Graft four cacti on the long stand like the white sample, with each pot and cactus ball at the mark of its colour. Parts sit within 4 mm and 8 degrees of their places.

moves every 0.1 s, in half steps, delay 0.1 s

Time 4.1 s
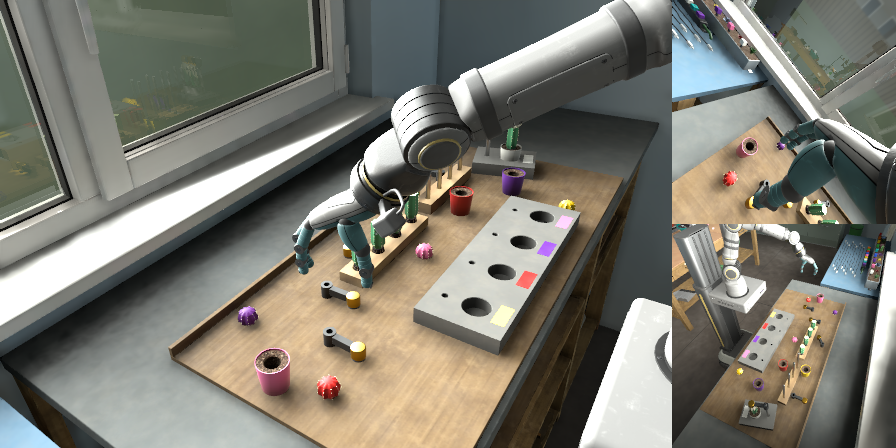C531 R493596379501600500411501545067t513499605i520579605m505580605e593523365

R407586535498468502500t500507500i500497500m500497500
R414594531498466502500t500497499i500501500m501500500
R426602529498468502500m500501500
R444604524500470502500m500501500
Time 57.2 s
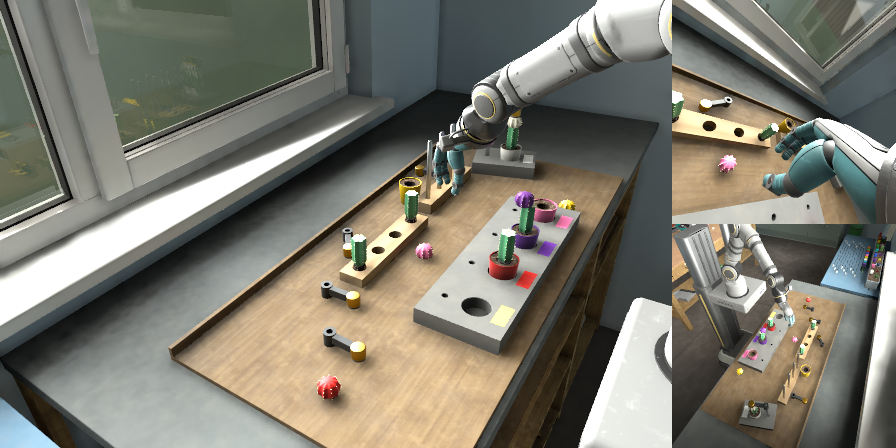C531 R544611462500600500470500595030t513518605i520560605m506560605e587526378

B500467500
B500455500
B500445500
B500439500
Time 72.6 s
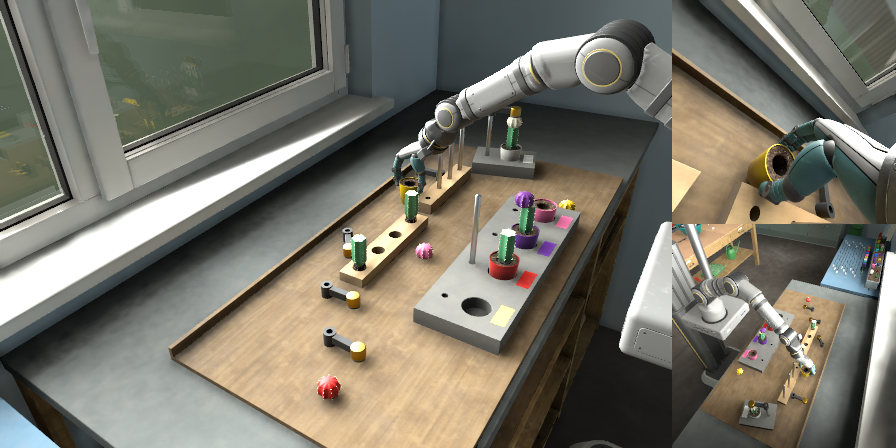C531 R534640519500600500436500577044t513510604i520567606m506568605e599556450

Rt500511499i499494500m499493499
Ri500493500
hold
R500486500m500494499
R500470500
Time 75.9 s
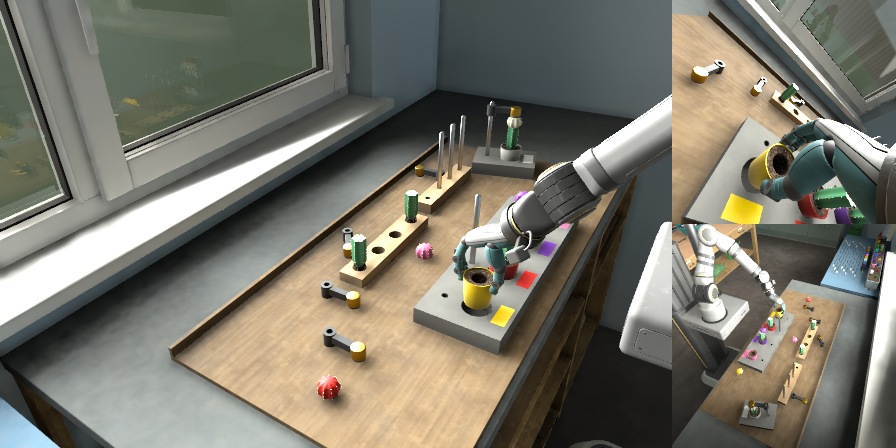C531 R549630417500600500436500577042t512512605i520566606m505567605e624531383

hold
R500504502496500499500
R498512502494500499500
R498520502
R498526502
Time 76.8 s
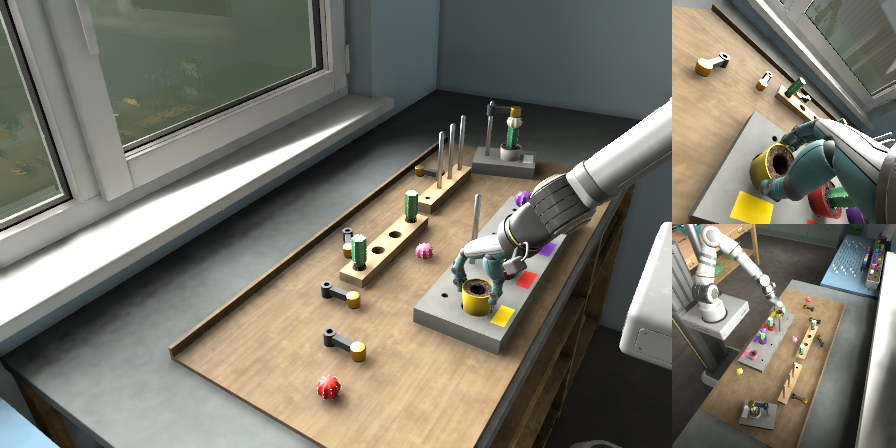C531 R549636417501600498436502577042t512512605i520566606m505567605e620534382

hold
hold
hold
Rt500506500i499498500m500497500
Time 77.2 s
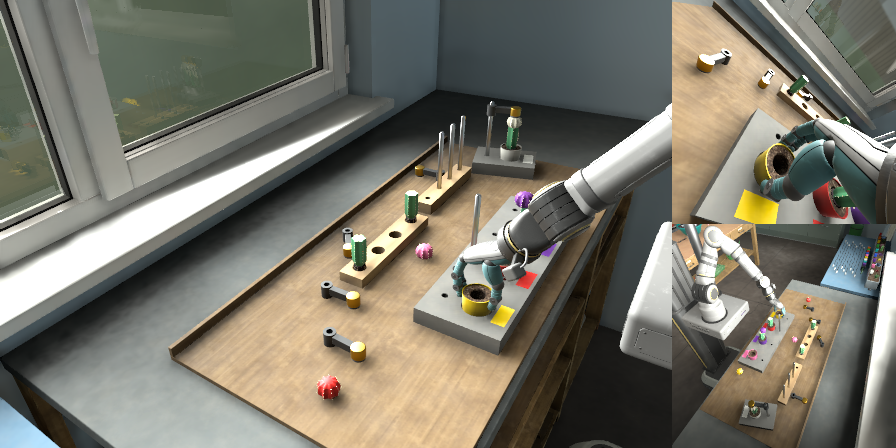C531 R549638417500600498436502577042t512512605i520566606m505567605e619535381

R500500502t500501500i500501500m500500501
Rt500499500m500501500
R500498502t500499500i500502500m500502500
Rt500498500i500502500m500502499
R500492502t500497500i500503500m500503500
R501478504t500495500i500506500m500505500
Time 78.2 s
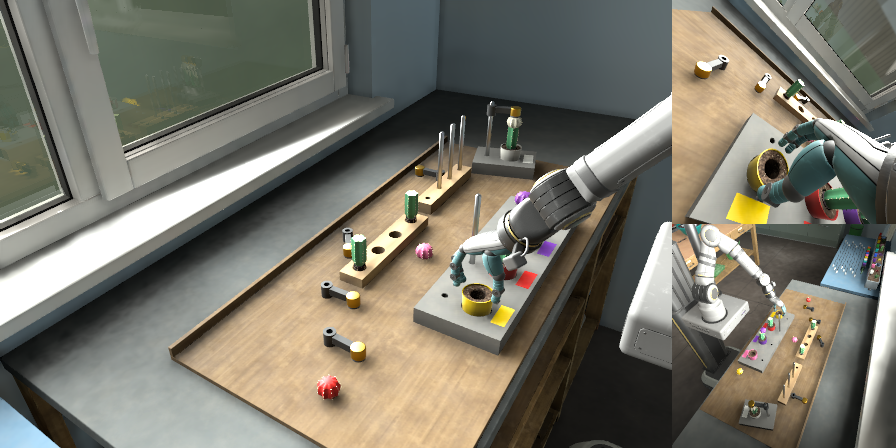C531 R548633418501600498435502576055t512505605i520573606m505573605e621532384

R405446574502484500500t500504500m500495500
R392460585502482502500t500504500i500496500m500496500
R387472588502482502500i500497500
R385482590500482502500t500502500i500499500
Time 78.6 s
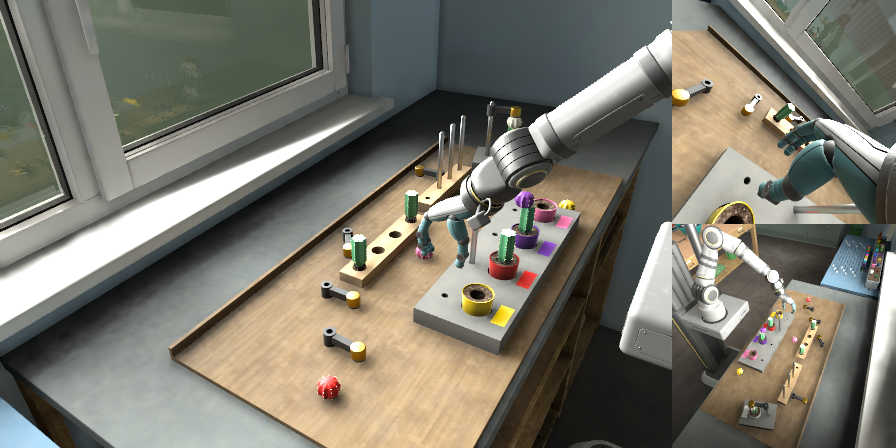C531 R534623428501600499429502570047t513509605i520569606m505568605e615530395

R385490590500482502500t500506499i500497499m500496499
R392498585500482502500t500501500i500499500m500499500
R403504576500484502500t500504500i500497500m500498500
R424512560500488502500t500499500i500501500m500501500
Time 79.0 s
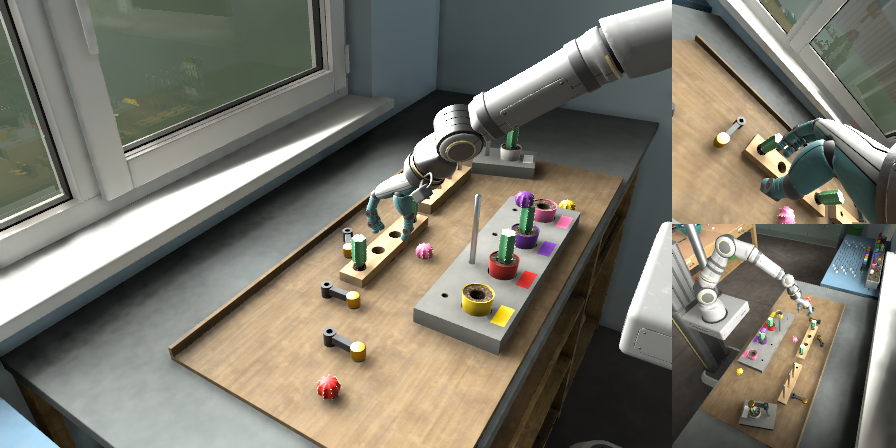C531 R514620442501600499422501563039t513513604i520566605m505565605e602536407

R447518541500490502500t500499500m500501500
R470516522i500501500
hold
hold
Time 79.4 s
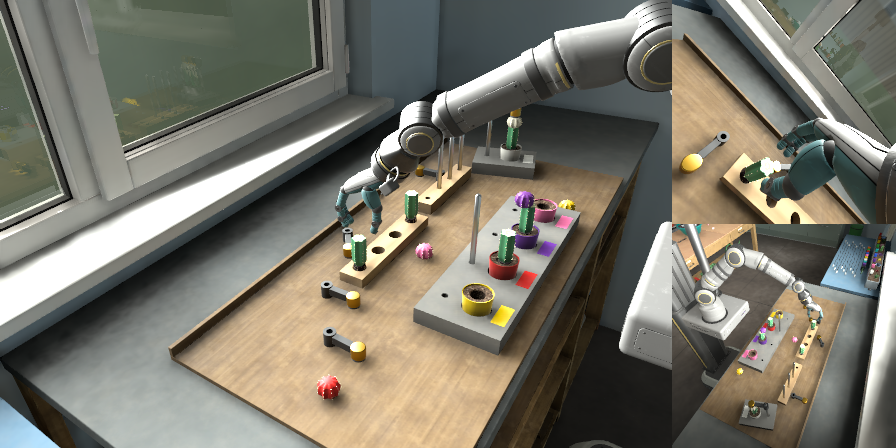C531 R504623450501600500418501558041t513513604i520567605m505566605e594543415

hold
hold
R500514502t500505500i500495500m500495500
R501530504500500502500
R501544506t500505500i500495500m500495500
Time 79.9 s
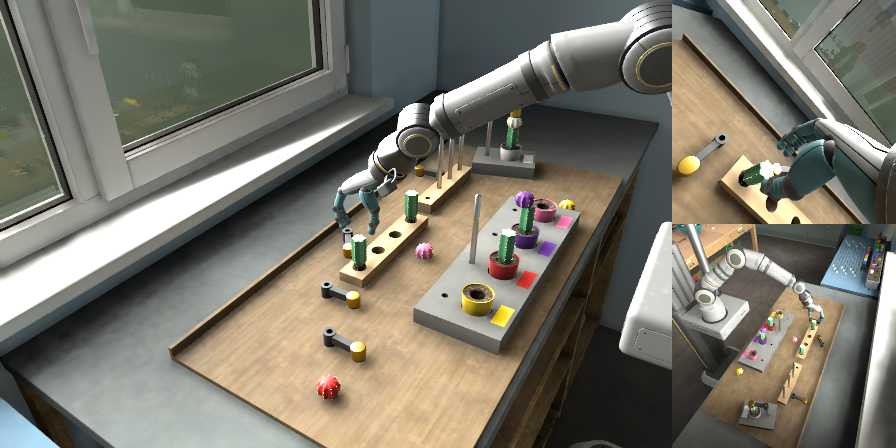C531 R503623451500600500418500557040t513513605i520566605m505565605e594544415

R501548504i500498500m500499500
R501542504t500507499i500496499m500497499
R500530502t500504500i500495500m500495500
R500516502t500504500
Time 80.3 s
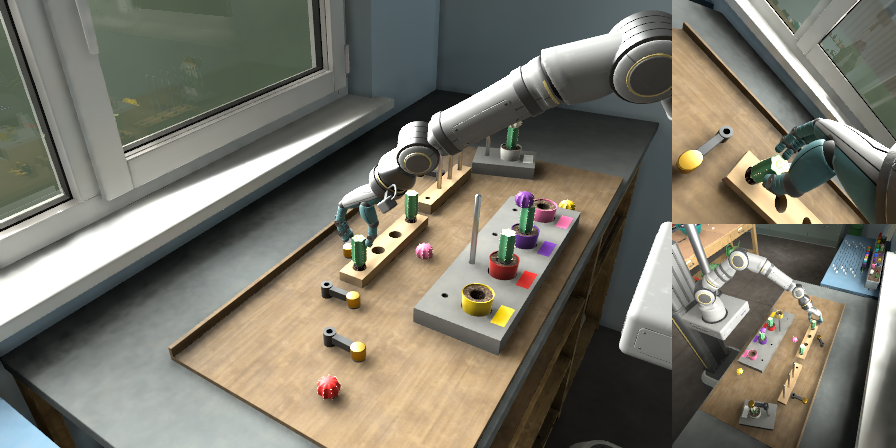C531 R503631451500600500418500557029t513519604i520561605m505561605e591547415

Rt500503500i500496500m500496500
Rt500499500i500495500m500495500
Rt500503500i500499500m500499500
Rt500508498i499498499m500498499
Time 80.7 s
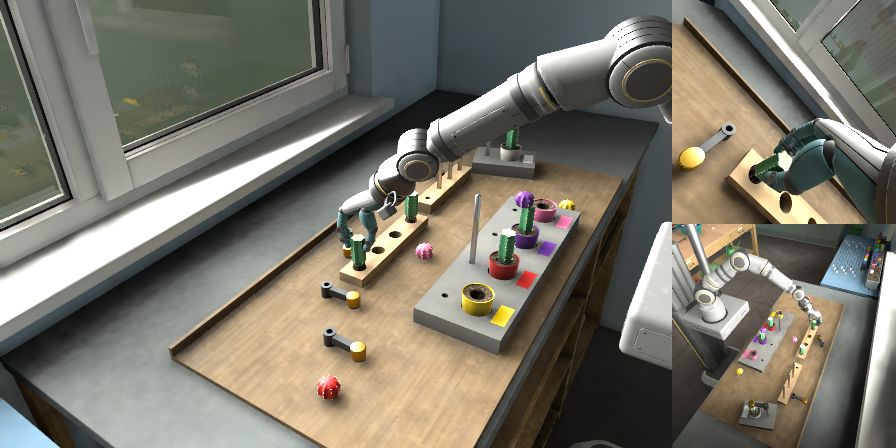C531 R503633451500600500418500557022t513521605i520556605m505556605e591548415

R502500502t501513497i499498499m500498499
Rt501511497i499497499m500497498
R502498502i499494499m500495499
R500486502t500508498i500495499
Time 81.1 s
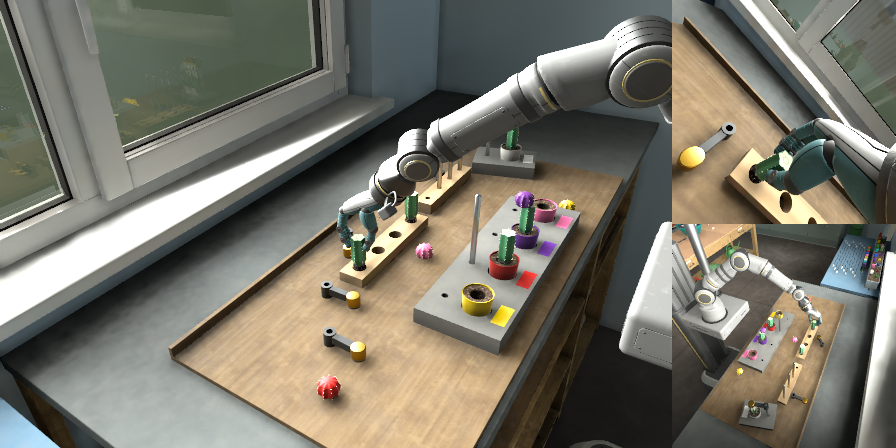C531 R503633451500600500418500557020t513523604i520556605m505556605e591548415

R502470500500502500500t500506499i500496499m500496499
R505444497
R515426491500506500500
R542422473500510500500
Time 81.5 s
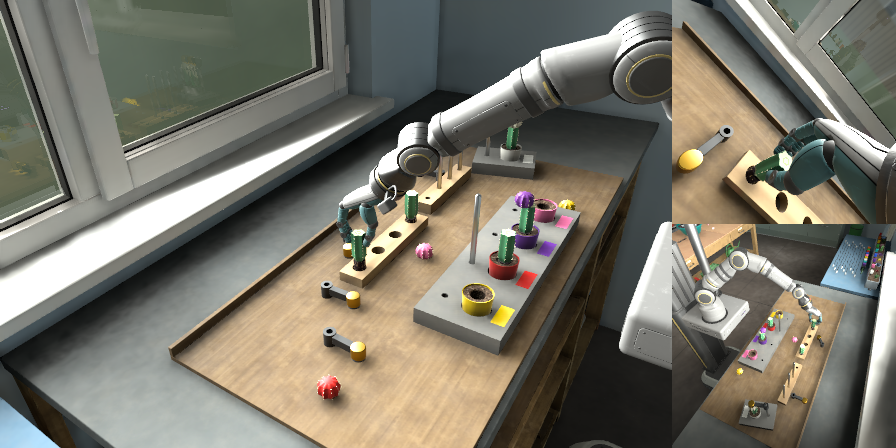C531 R503629451500600500418500558020t513523604i520555605m505556605e592546414

R568432452500512500500
R591448433500514500500
R602464427500516500500t501509497m500496498
R605476424498518500500t501510497i499496499m500495498
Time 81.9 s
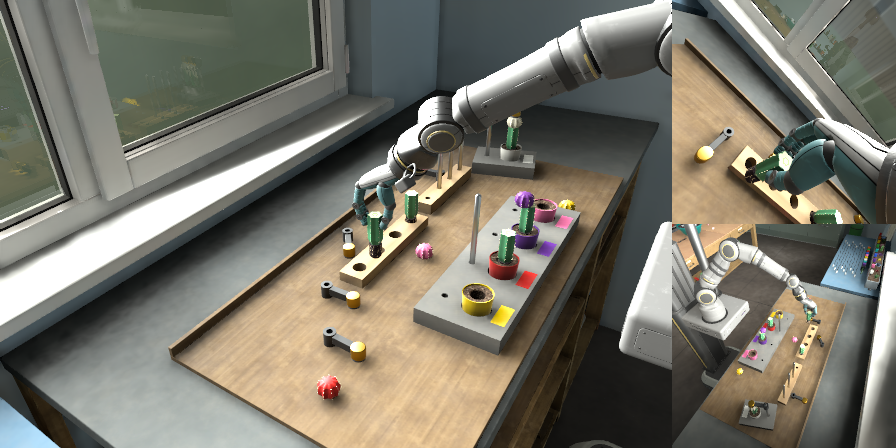C531 R512618444499600500422499563020t513523604i520555605m505556605e602536408

R607486424498518498500t501511497
R607492422500516498500t501510498i499495499
R607496422500516498500
R602502427500516498500
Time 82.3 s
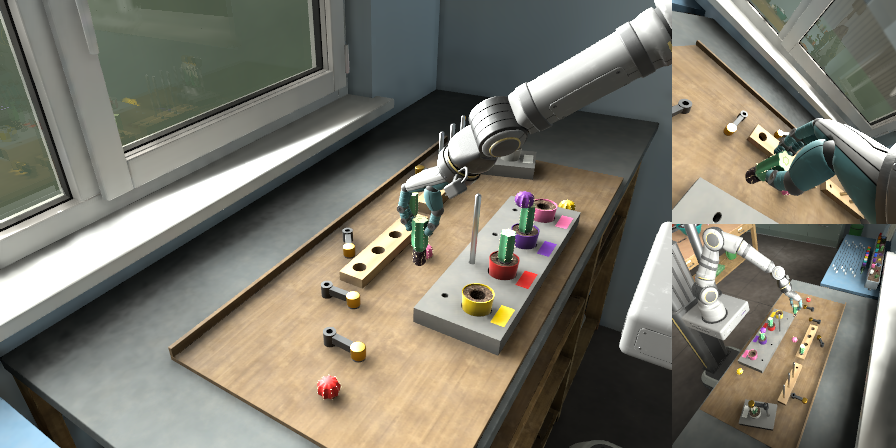C531 R530614432499600500428499570019t513523604i520555605m506556605e617528399

R593508435500514498500
R571514449500512498500
R550518466
R527514482t501508498i500496499m500496499
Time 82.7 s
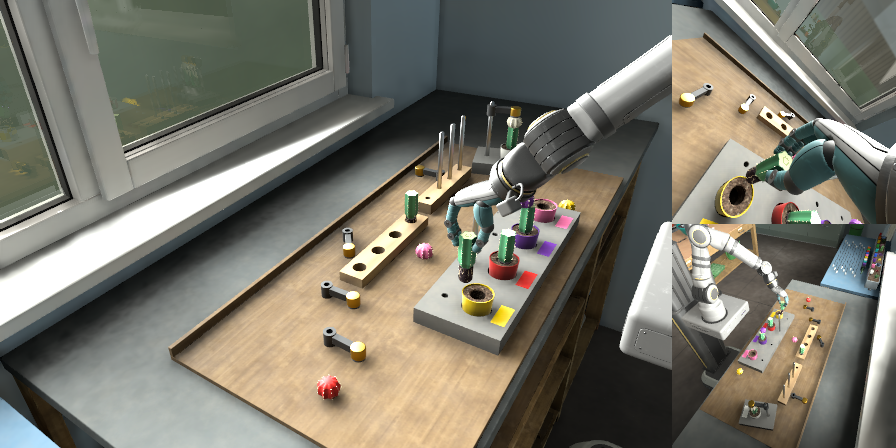C531 R545615420499600500434500575019t513523604i520555605m506556605e629524400

R513508493500502500500t501507498i500497499
R504502499
hold
hold
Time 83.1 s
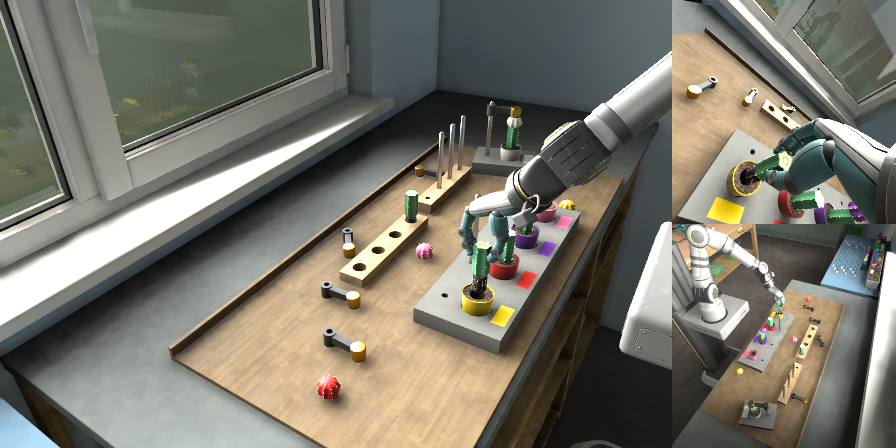C531 R549617418499600500436500577020t513523604i520555605m506556605e631523400

R498506502
R496516503
R496526503
R498532502
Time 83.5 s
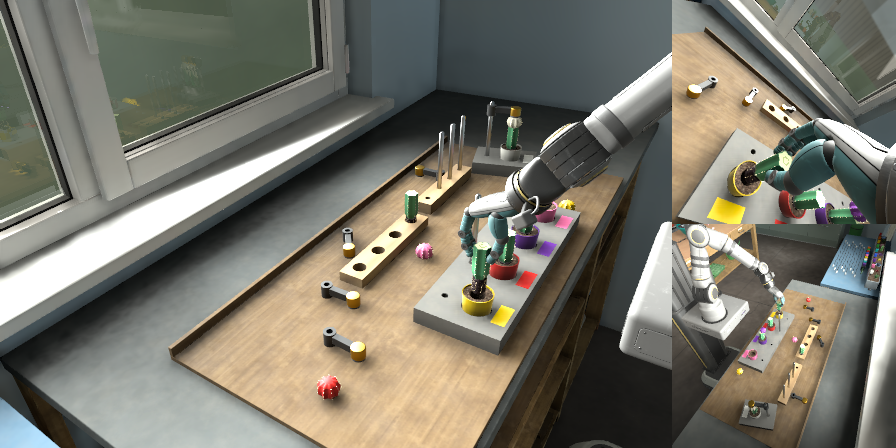C531 R549618418499600500436500577020t513523604i520555605m506556605e630524399

R500534502
R500534502
R500528502
R500520502
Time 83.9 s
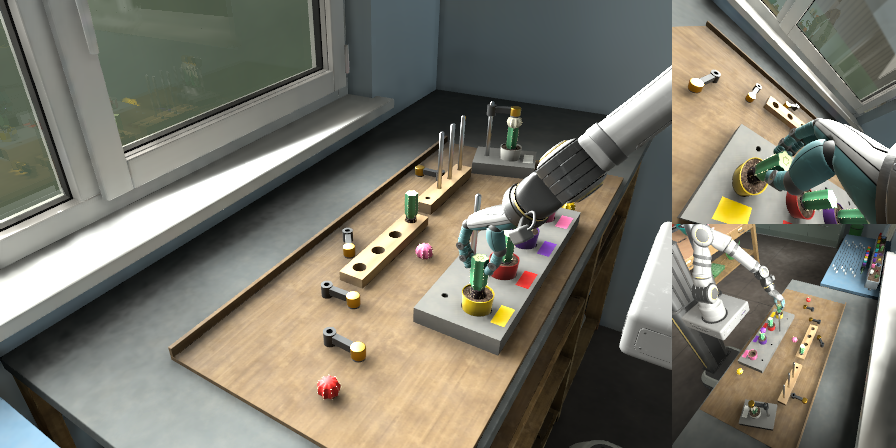C531 R548624418499600500436500577020t513523604i520555605m506556605e627526394

R500510502
hold
hold
R500500502
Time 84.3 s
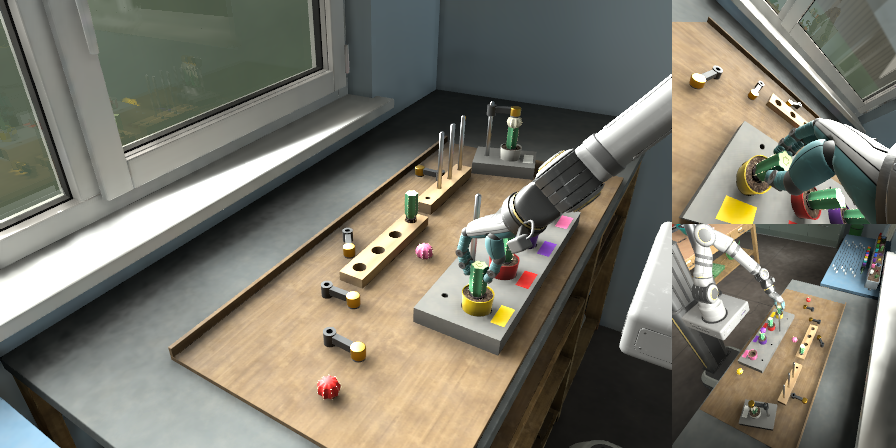C531 R548626418499600500436500577020t513523604i520555605m506556605e625527392

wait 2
Rt500504500i500499500m500498500
R500498502t500501500i500500501m500499500
Rt500499500i500501500m500501500
R500498502t500498500i500502500m500502500
R500494502i500502499m500503499
R500488502t500497500i500503500m500503500
R500478502t500495500i500506500m500506500
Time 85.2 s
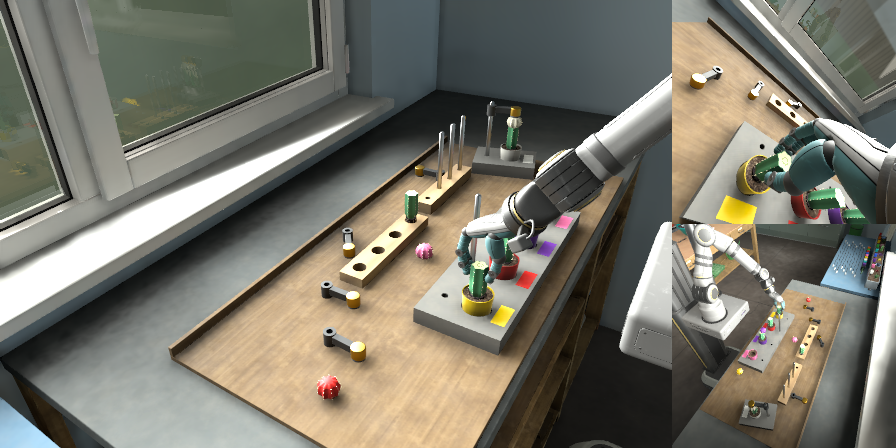C531 R549626417499600500436500577024t513521605i520557605m506558605e626527392

R496466501t500498500i500503500m500502500
R477456488500494500500t500494500i500507500m500506500
R452452475500488500500t500492500i500508500m500508500
R424464458500480500500
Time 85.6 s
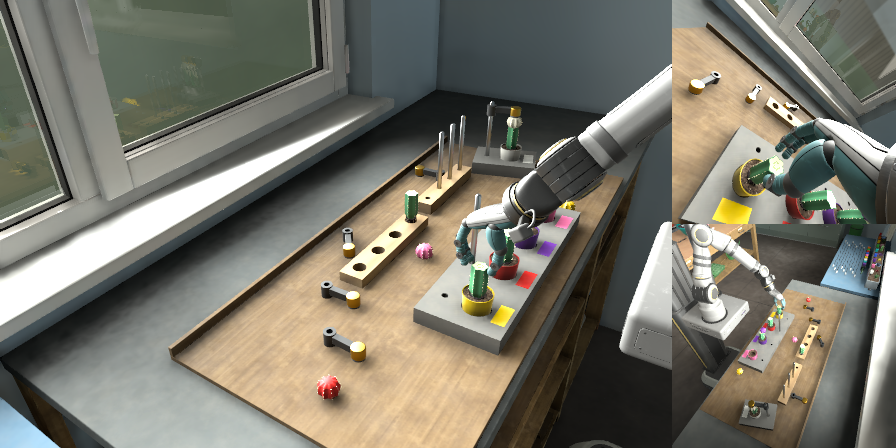C531 R548621417499600500436500576033t513517605i521562605m506562605e628525396

R404482446500476500500t500495500
R391502436500474500500
R387514433500474500500
R387520433500474500500
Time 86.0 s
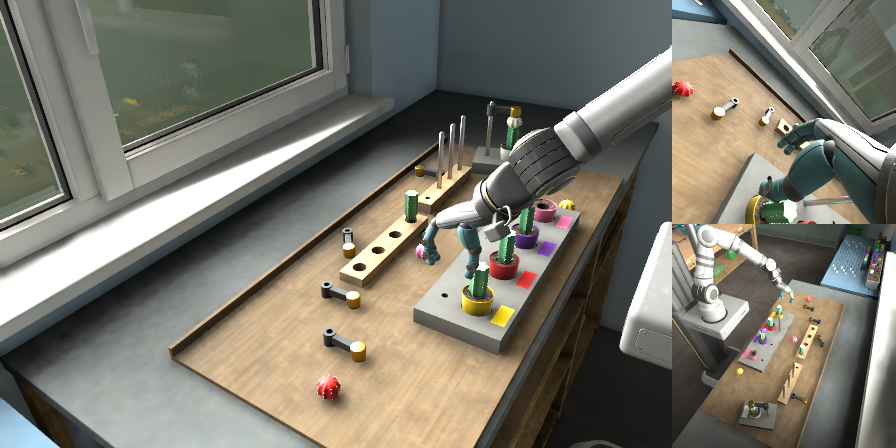C531 R533617409500600500427500568047t513510605i521569605m506570605e621528392

R387524435498474500500
R387528437498474500500
R387534437498474500500
R390540438498474500500
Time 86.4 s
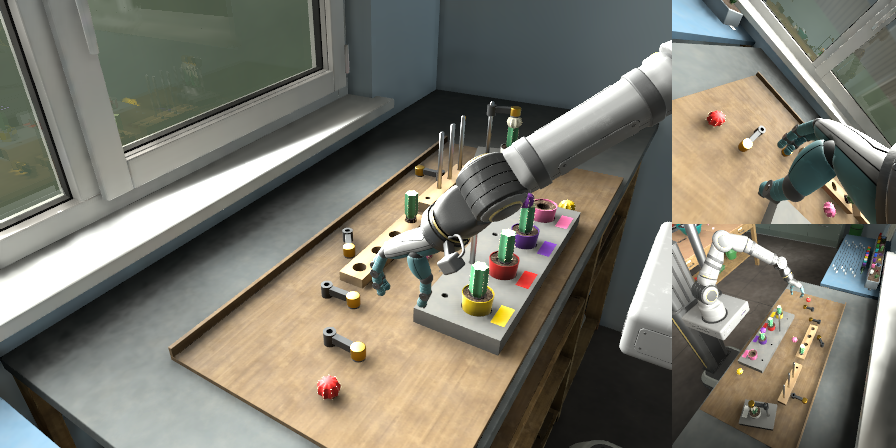C531 R515621397500600500417500556047t513509605i521569605m506570605e607538388

R394546440498474502500
R405554445498474502500
R422560454500476502500
R445558470500482502500
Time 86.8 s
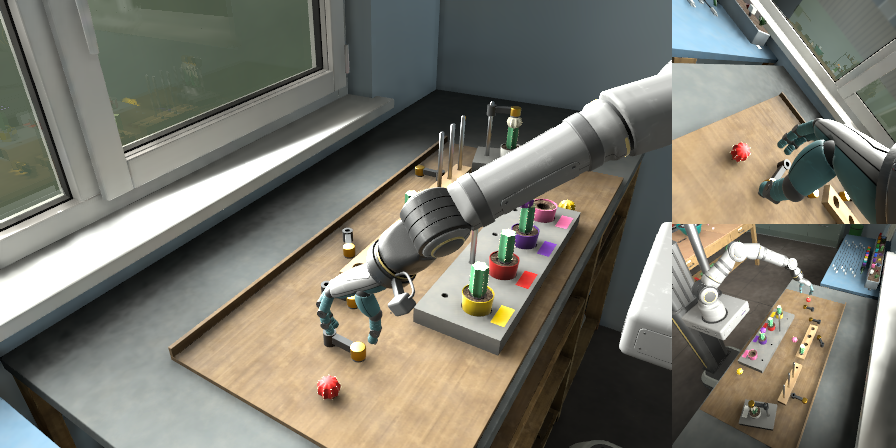C531 R497628386501600500410501544047t513509605i521569605m506570605e594552388

R468550482500486502500
R486532493
R496516499
R498504500
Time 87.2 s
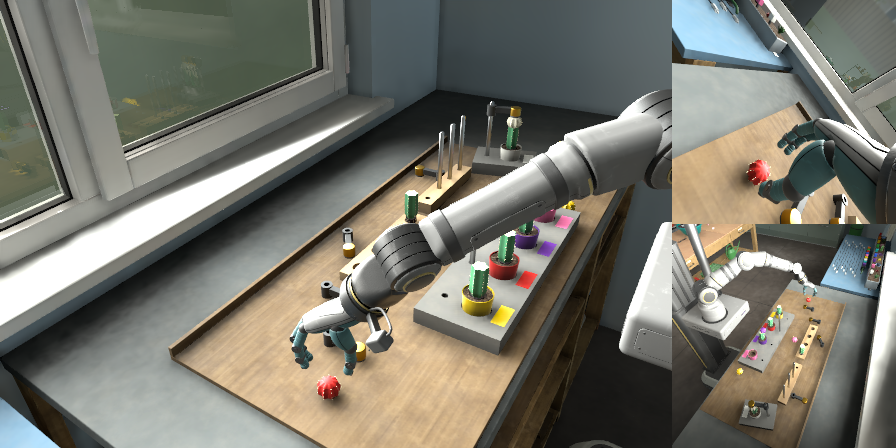C531 R490637382501600501406500535047t513509605i521569605m506570605e588563389

hold
hold
hold
R500514502498500500500t500506500i499495500m500495500
R501528504
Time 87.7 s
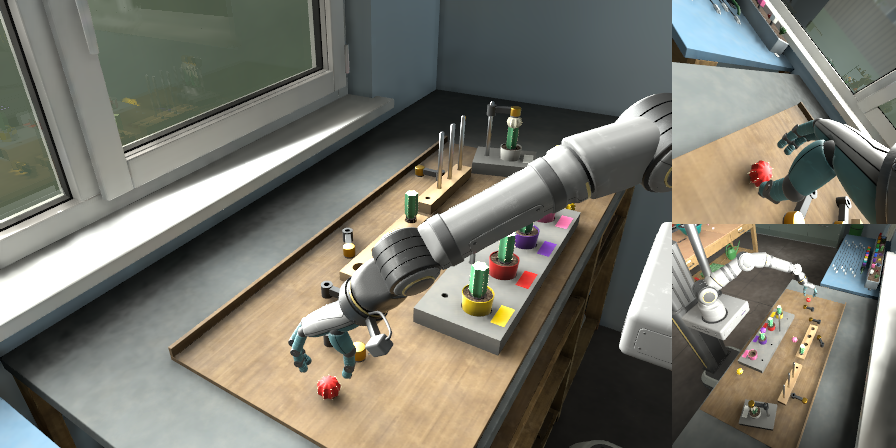C531 R489638382500600501406500535047t513509605i521569605m506570605e587563389

R501542504i500495500m500495500
R501544504t500506500i500493500m500493500
R503538504t500509500i500495500m500492500
R502528502t500504500i500495500m500495500
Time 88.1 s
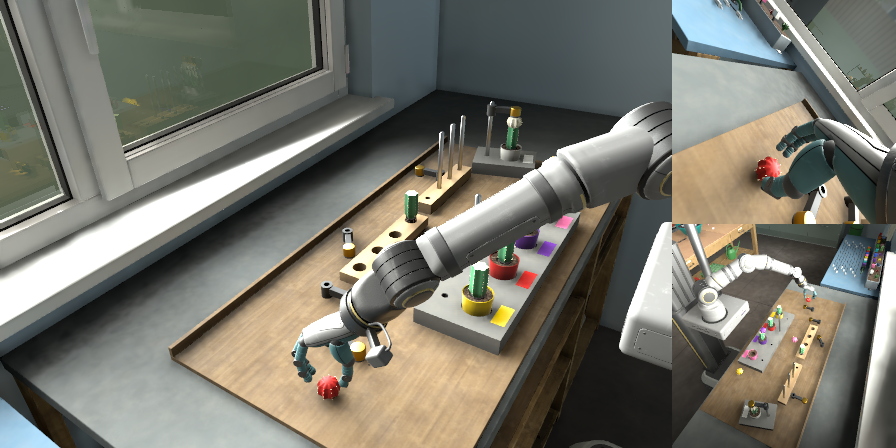C531 R489643382500600500406500535035t513515605i520563605m506564605e586566389

R502516502t500504500i500495500m500495500
Ri500499500m500499500
Rt501507498i500498499m499497499
Rt501512497i499496499m499496498
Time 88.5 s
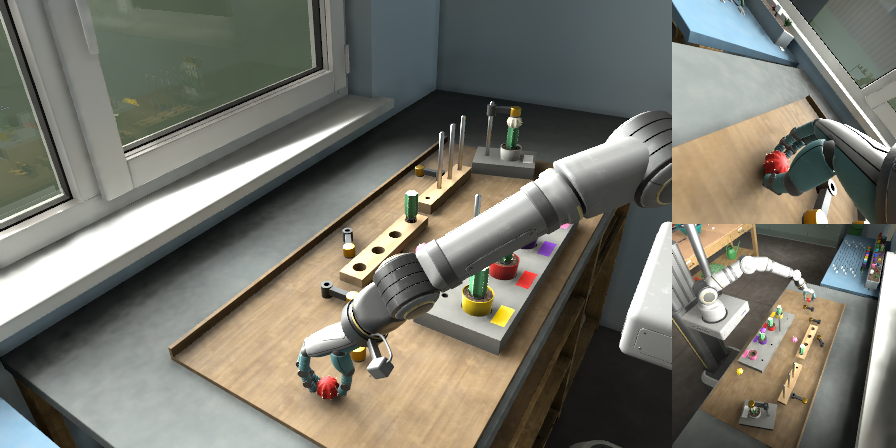C531 R489647382500600500406500535027t512518605i520559606m506558606e586568388

Rt501512497
Ri499494499m500495499
hold
R500496502
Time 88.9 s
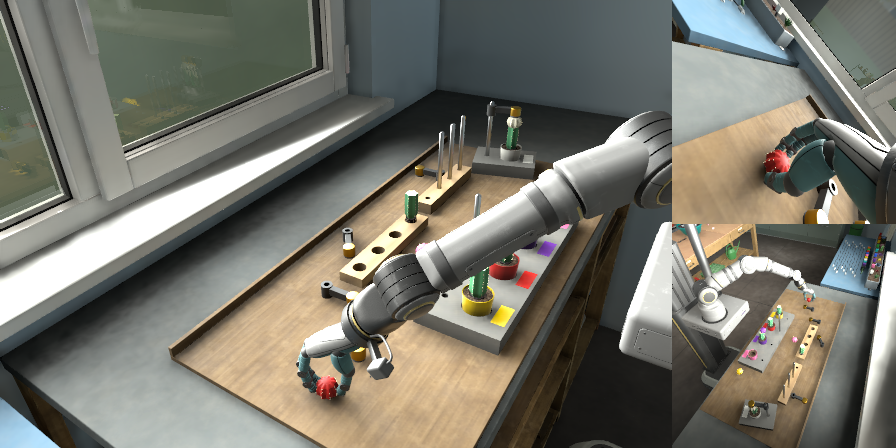C531 R489647382500600500406500535025t513521604i520559605m505558605e586568388

R500486502500502500500m500495498
R502470502500506500500
R509446504500514500500
R520424506500524500500
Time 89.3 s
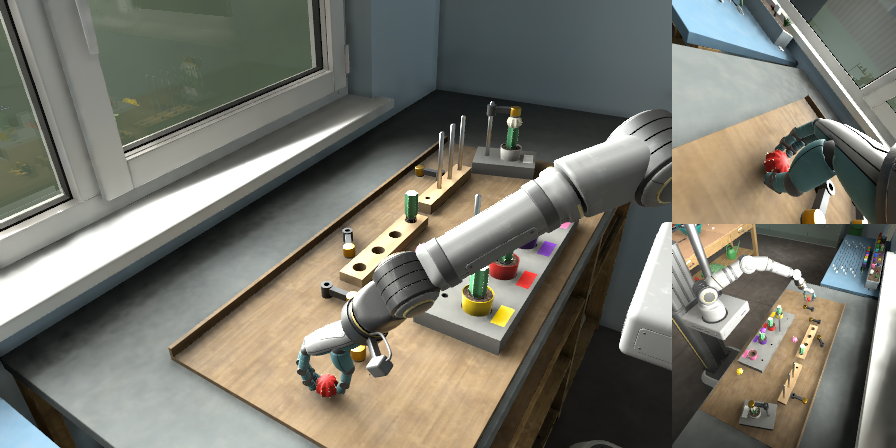C531 R489645382500600500407500536025t513520604i520559605m505558605e586567388

R542408514500534500500
R564402522500540500500
R586408534500544500500
R598420542500546498500
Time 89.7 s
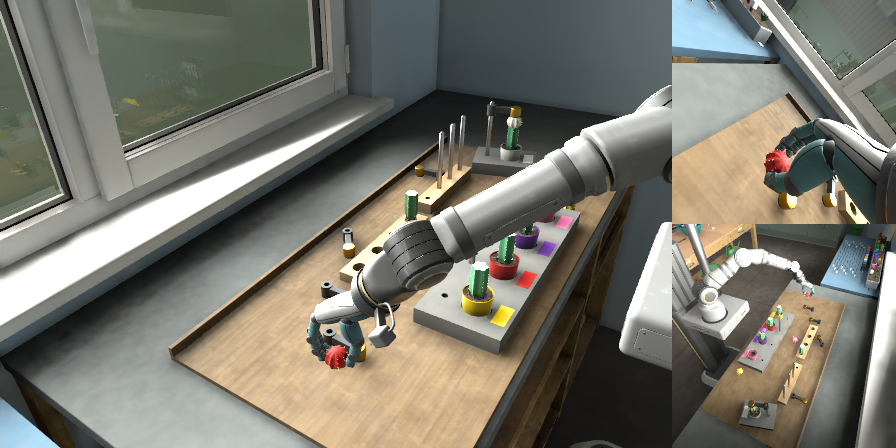C531 R495632384500600500414500551025t513520604i520559605m505558605e592557385

R608434550500546498500
R609446556500546498500
R613456563500544498500
R611462568502544498500
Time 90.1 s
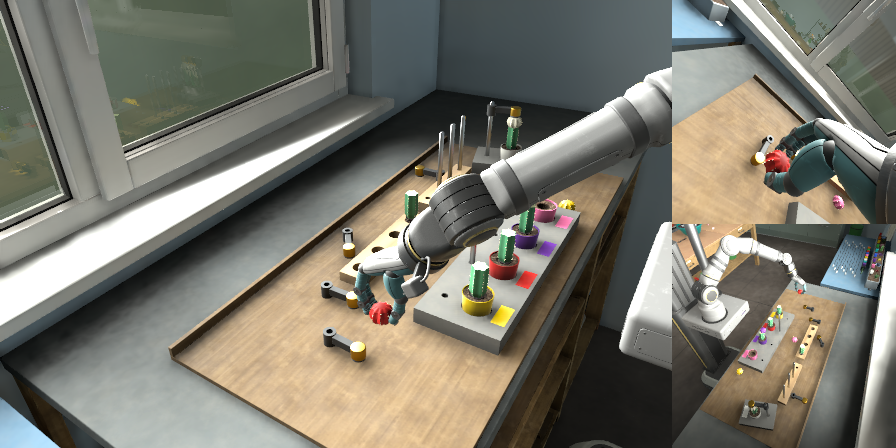C531 R512620391499600499430500571025t513520604i520559605m505558605e605543383

R611468574502546498500
R609474576502546498500
R606478581500546498500e560458525
R605482585500546498500
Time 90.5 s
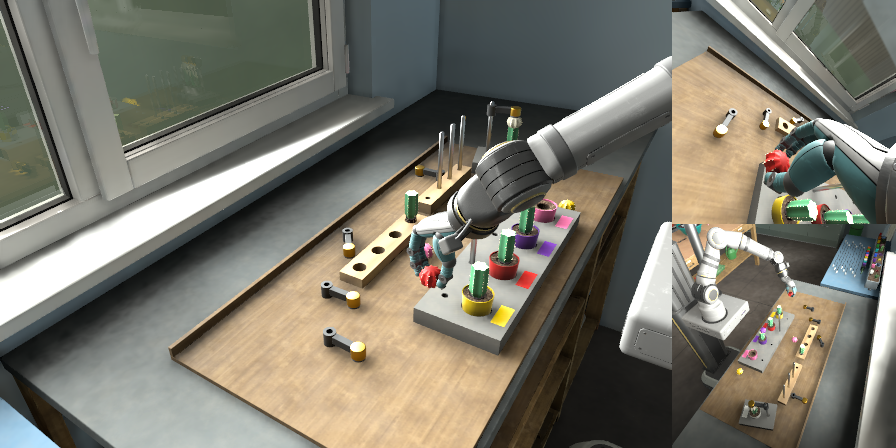C531 R530614403500600499450500587025t513520604i520559605m505558605e616533386

R602486590502546498500
R598490595502546498500
R595492599502544500500
R590496602500544500500
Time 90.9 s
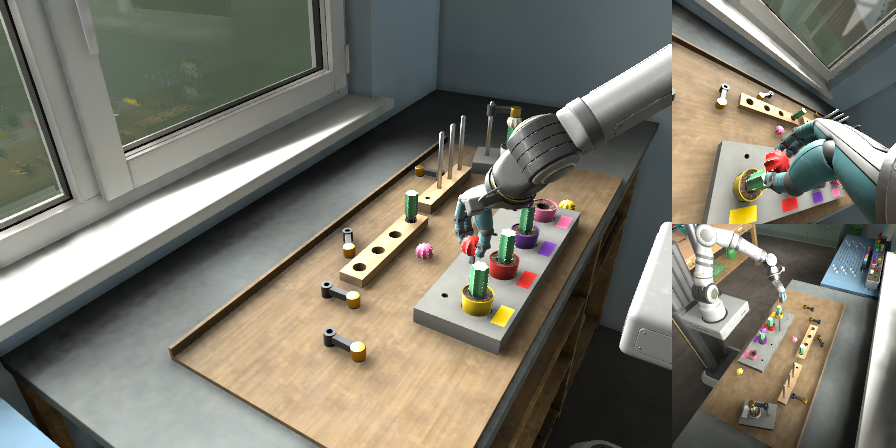C531 R547612417500600499474501597025t513520604i520559605m505558605e625527392

R581502598500542498500
R569506590500538498500
R551512573502532498500
R535514554502522500500
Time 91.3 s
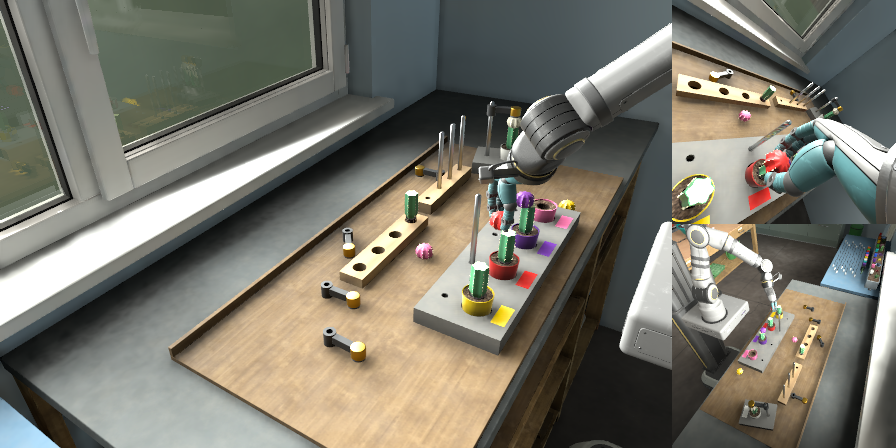C531 R560612433500600499498501600025t513520604i520559605m505558605e630523402

R518512531502514500500
hold
R503502505
hold
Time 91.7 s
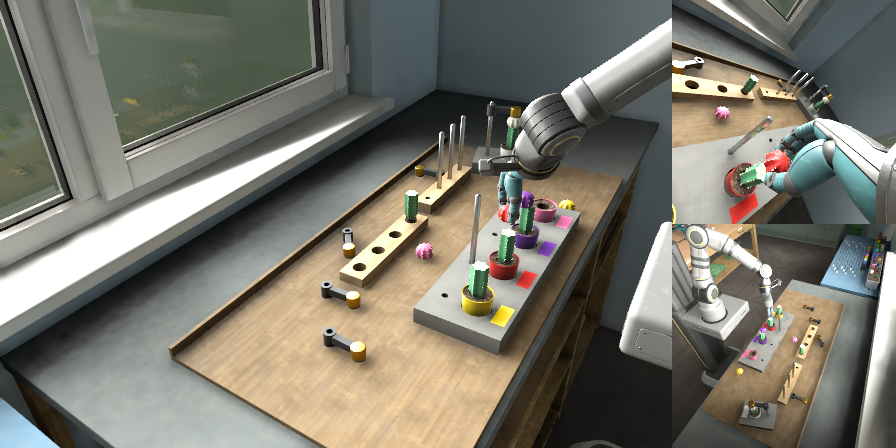C531 R565614440500600500509500600025t513520604i520559605m505558605e630523402

hold
R500504500t499510498
R500510498
R500518498
R500522500
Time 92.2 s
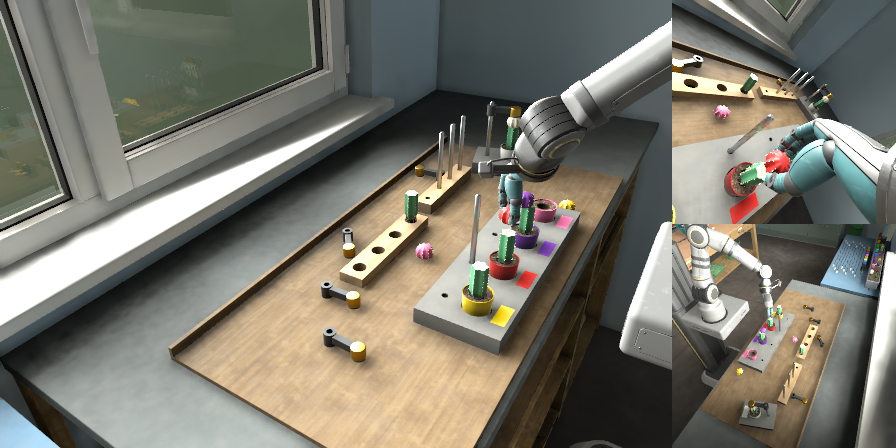C531 R565615440500600500509500600025t512520604i520559605m505558605e629523402

R500522502
R500522502
R500518502t502511498m500495499
R500512502
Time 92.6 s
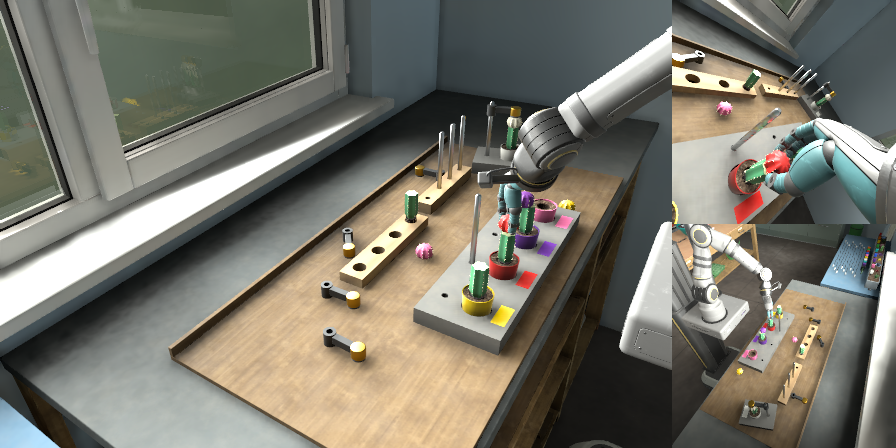C531 R565618440500600500509500600025t511520604i520559605m505558605e627525399

hold
R500502502
hold
hold
Rt500505499i500497499m500498499
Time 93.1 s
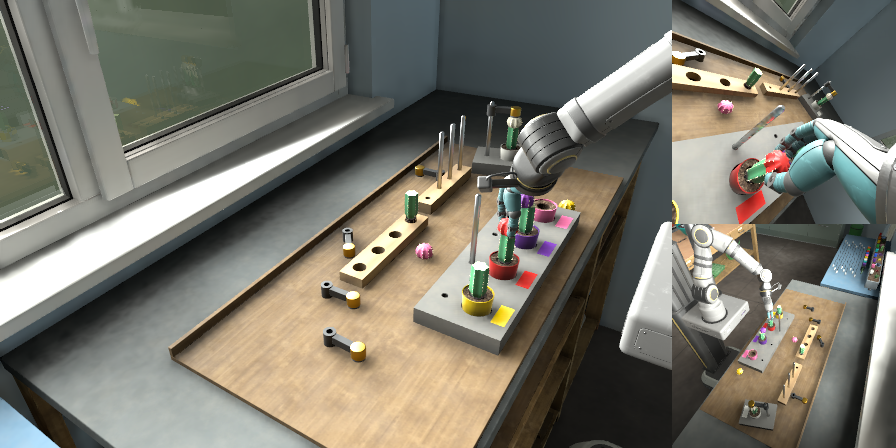C531 R565620440500600500509500600025t512520605i520559605m505558605e626525397

R500498502t499500500i500499500m500499500
Rt500499500i500501500m500501500
Rt500499500i500502500m500502500
R500496502t500498500i500503500m500503500
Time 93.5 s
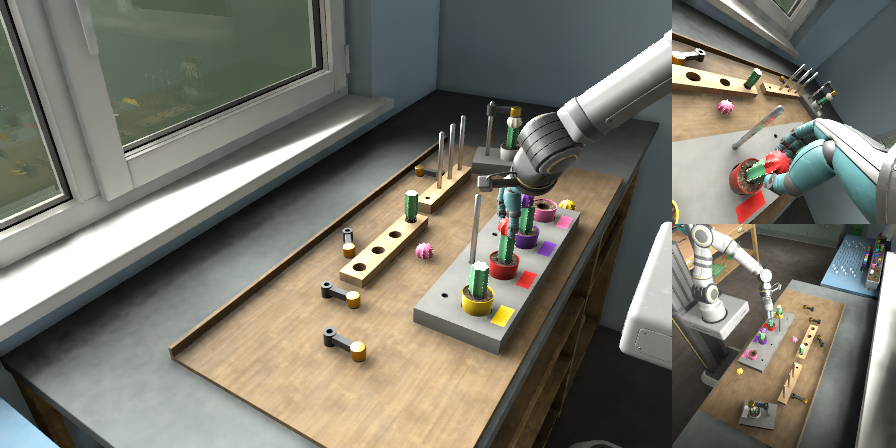C531 R565619440500600500509500600028t512518605i520560605m505559606e626525398

R500490502t500498500i500503500m500503500
R500478502t501494500i500505500m500505500
R499464506500498500500t501498500i500501500m500502500
R496454531500488500500t501496500i500503500m500504500
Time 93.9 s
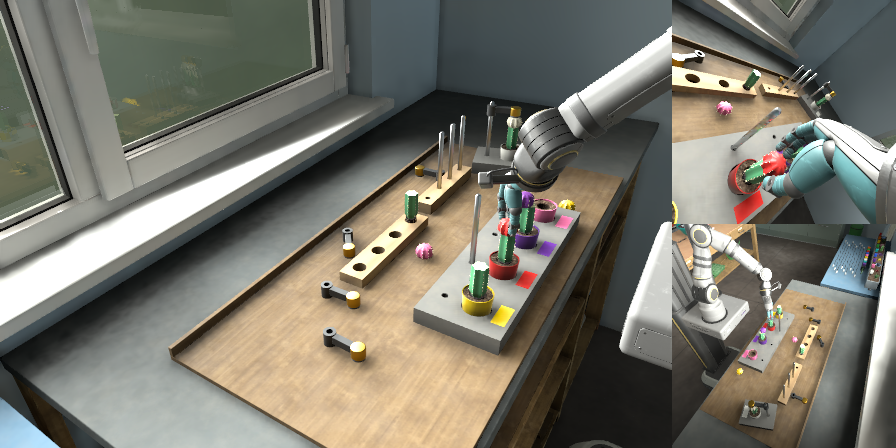C531 R565617440500600500509500600036t512515605i520564605m505564606e627524399

R494452562498476500500
R485466597500466500500
R475482619500460500500
R460498626500456500500i500501500
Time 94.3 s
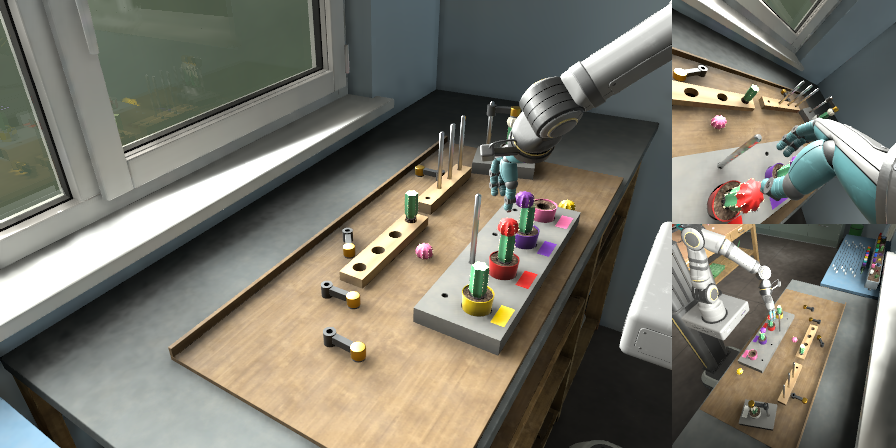C531 R563610450500600499496501600041t513512605i520566605m505566606e632522408

R448506627500454500500
R433514624502454502500
R424520619502454502500
R414528611502454502500
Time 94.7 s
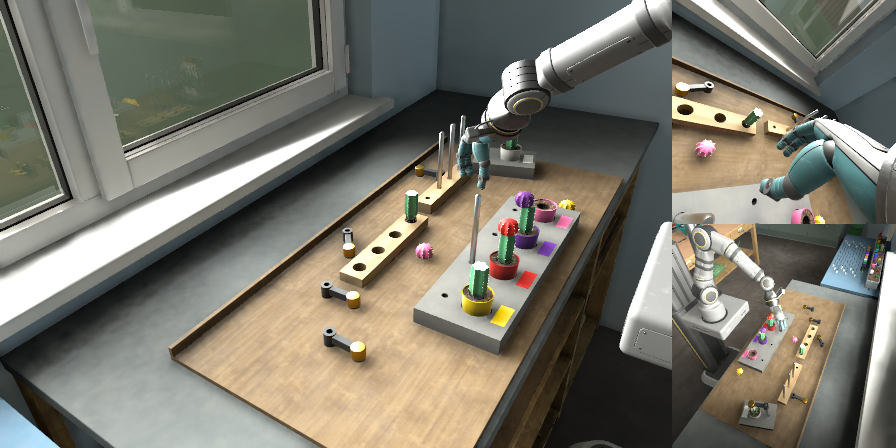C531 R554611470501600499470501595042t513512605i520566605m505567606e622524407

R408534602500454502500
R407540586498456502500
R412544569498460502500
R431544544499468504500
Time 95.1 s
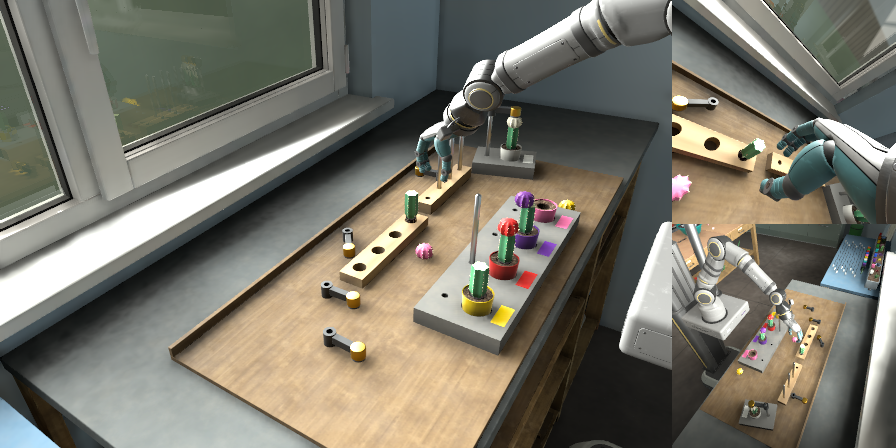C531 R539616486502600500447501585042t513512605i520566605m505567606e608531418

R454542525499478504500
R476530511
R489516504500494502500
hold
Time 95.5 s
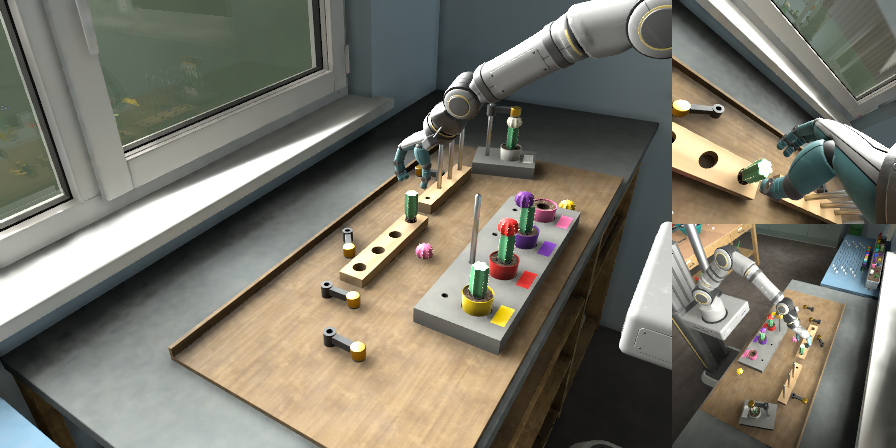C531 R532623491500600499437501577042t513512605i520566605m505567606e603537428

hold
hold
R500516502t500503500i500497500m500497500
R501532504t500505500i500495500m500495500
R501546504t500505500i500495500m500494500
